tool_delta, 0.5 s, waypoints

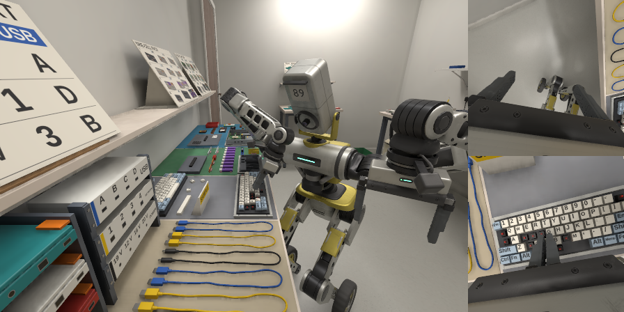R 68 383 714, -43 90 3, 6 0 100, 4. L 304 286 355, 0 100 0, -82 0 57, 110. Base. Camera 1239, -1 35 94, 100 4 0

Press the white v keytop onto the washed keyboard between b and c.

R496501510500500500496 L500500500 B500500500
